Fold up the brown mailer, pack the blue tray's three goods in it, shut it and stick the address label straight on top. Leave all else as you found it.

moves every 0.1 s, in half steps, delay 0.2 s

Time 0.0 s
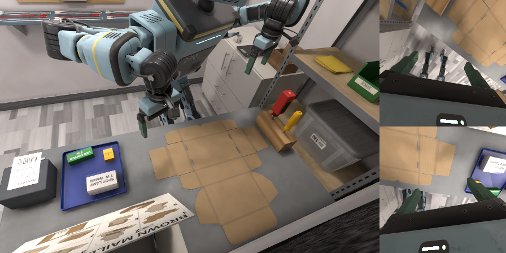C549 R489620352499600500429500430110e419572384 L579600422501600500429501429110e617558488

hold
R500494500 L500494500e501504494
R500478500499500498500e498474504 L498478501499500498500e504508492
R500460500e498450510 L498460501e502498490
R498446501499500498500e499434511 L497446503499500498500e497486493
R498440501e500428513 L498438501499500498500e491476495
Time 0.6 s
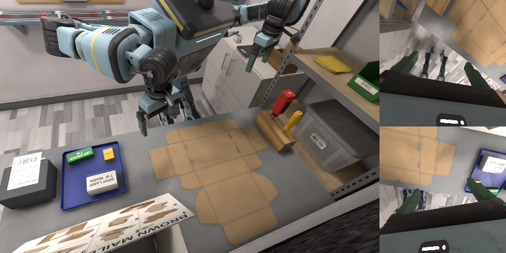C549 R489615352500600500429500430110e419567385 L579595423502600499429501429110e617559486

R500446500499500498500e502432512 L498446501e489472499
R498458501e500440510 L500458500e490472503
R500462500e502442509 L500462500500500500500e488470504
R500464500e503440507 L500464500e487470506
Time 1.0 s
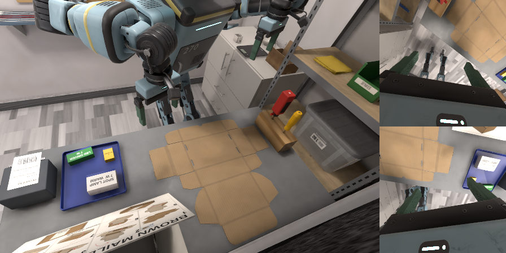C549 R488604352501600499429500430110e419552388 L579583423502600499430501429110e615553486

R501464502e505436509 L500466500e482472507
R502470499501500502500e510432510 L500472497501500502500e479472509
R502490499503500503500e515446506 L505492496503500503500e482486507
R503508497 L506510495e493506501
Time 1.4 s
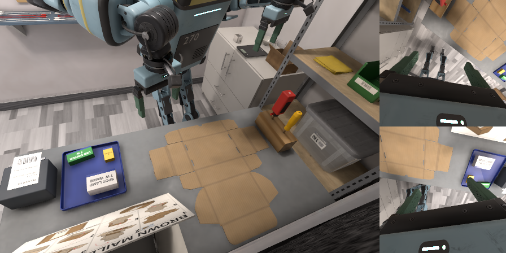C549 R488596353501600499429500430110e420538389 L578575423502600499429500429110e611546488

R502508499501500502500 L503510497501500502500e500512497
R499502498
L498492501
hold
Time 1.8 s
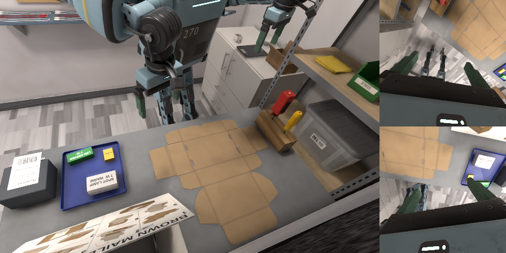C549 R489597352499600501429500430110e422535389 L579577422500600500430500429110e611548488

hold
R499500498
R494502499502504499500
R489506499500506497500
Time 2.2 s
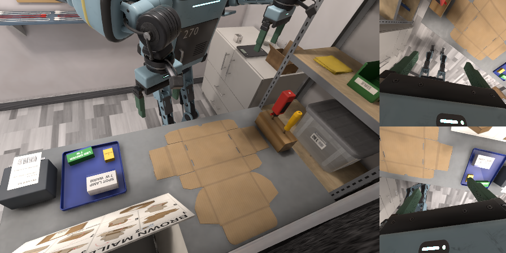C549 R488597352499600500429500430110e422535389 L579577422501600500430500429110e610547488

R483510498500508497500
R479512499502510496500e478514508
R477518500503514495500e475520507
R477524500505514493500e471526508
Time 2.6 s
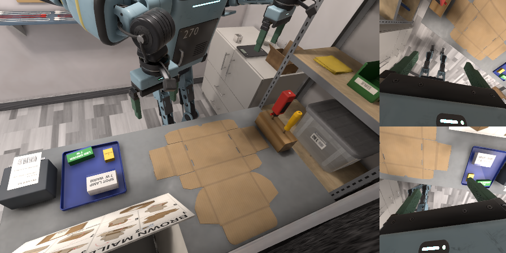C549 R485599352501600501425502434110e418538390 L579577422501600500430500429110e610547488

R477530503507514492500e469534507
R479532506507516492500e469538507
R485536510508516491500e469544507
R491544515510516490500e473550504
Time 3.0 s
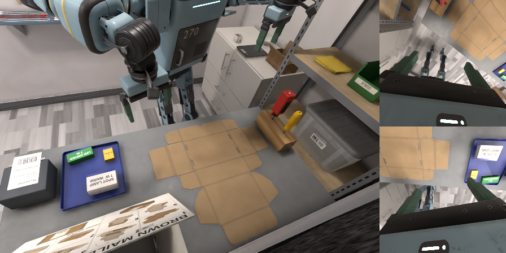C549 R480605353507600505418509443110e412545392 L579576422501600500429500429110e610547488

R502550519511514488500e476558502
R513548523511512488500e482560499
R521552529512510490500e491564495
R534548532512508490500e499560493
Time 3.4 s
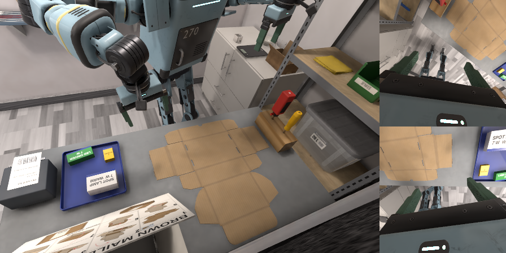C549 R481616357517598512414520453110e407557392 L579577423501600500429500429110e610547488

R543546537512504490500e506558488
R552550543512500490500e515562483
R561538543511498488500e522556482 Le502502496
R567532548511496491500e529552479
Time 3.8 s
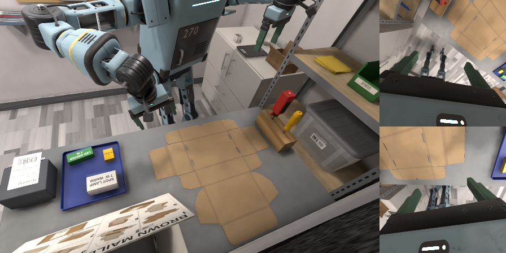C549 R490626364524595520414531459110e408570390 L579577422501600500430500429110e610547488

R574524553509494492500e537546475
R576526559509492492500e545544474
R570520554508490494500e542534476 L502504499
R564508551505490496500e545522476
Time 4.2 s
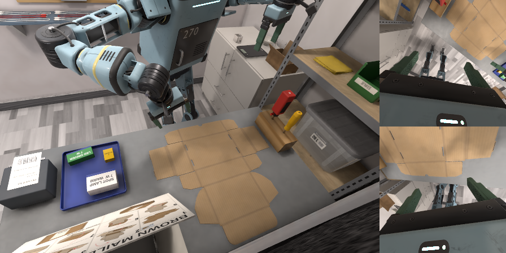C549 R504632375529592528418538458110e415581385 L579577423501600500430501429110e611548487

R560508552503488497500e550518475
R553504547500488497500e546512478
R548502544500490500500e545506479
R540500540500490500500e542502482
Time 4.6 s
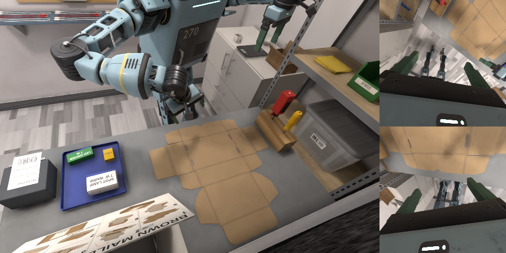C549 R517634386528590532423541452110e425585379 L579577422501600500430500429110e610547488

R535498536497490500500e537498485
R527502530498492501500e533498486
R522498524498494501500e528496490
R516500520498494501500e522496492
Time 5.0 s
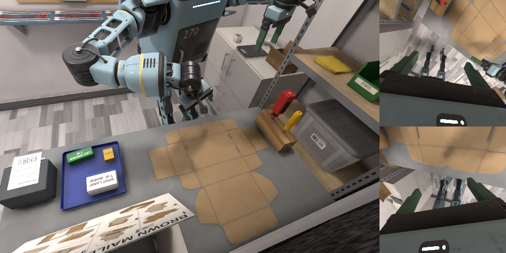C549 R525634393526591533426540446110e434585376 L579576422501600500429500429110e610547488

R511498514e515494496
R508502509500498500500
hold
hold
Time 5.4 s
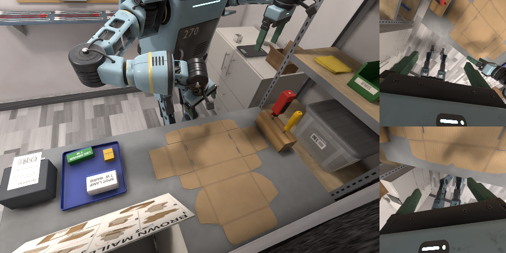C549 R528634397524591533427539444110e438584374 L579577422501600500429500429110e610547488

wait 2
B501498497
B504492489
R499500498 B508485479
B511477470
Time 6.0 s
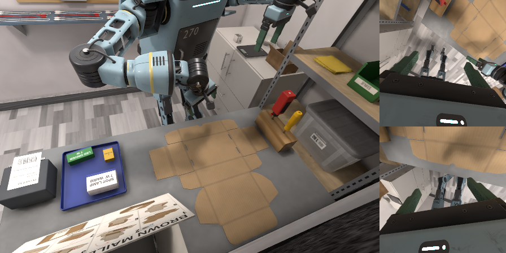C549 R527634396524591532427539444110e436584374 L579576422501600500429500429110e610547485

B513472463
B515468458
B515466455
B515466454
